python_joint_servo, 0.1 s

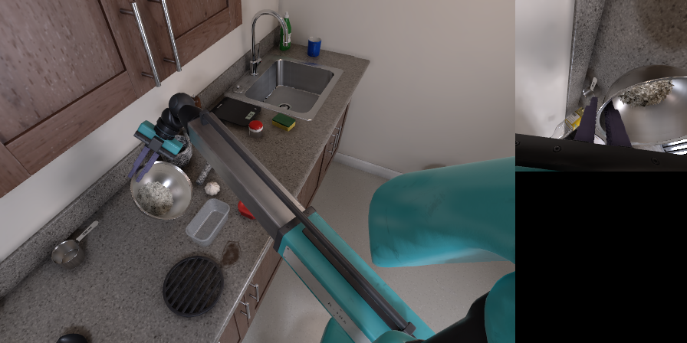R joints -66 98 347 45 -90 47, 231 888 204, -61 38 -70, 17 -80 -58, 15. Torso joints 671. Camera -113 264 875, 59 33 -74, 47 -88 -2
arm.servo_j([-1.157, 1.704, 0.347, 0.792, -1.566, 0.823])
arm.gripper.move(0.015)
torso.move(0.671)

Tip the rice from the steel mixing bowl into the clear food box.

arm.servo_j([-1.167, 1.717, 0.334, 0.766, -1.579, 0.683])
arm.gripper.move(0.000)
